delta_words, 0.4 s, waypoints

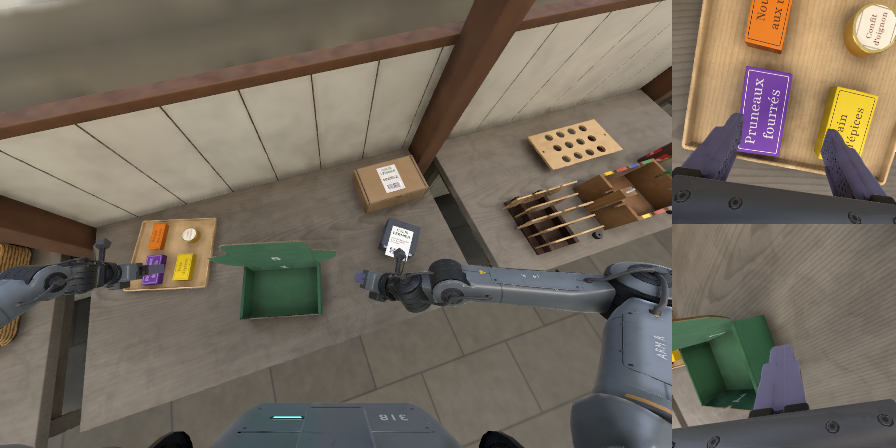R 72 701 97, -49 83 27, 84 54 -11, 0. L -635 756 129, -2 97 26, 100 0 9, 79. Base. Head 0 69. Camera 841, 0 93 36, 100 0 0

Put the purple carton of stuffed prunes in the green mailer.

R right 0 L left 26 down 16 away 6 cw 2 B500500500
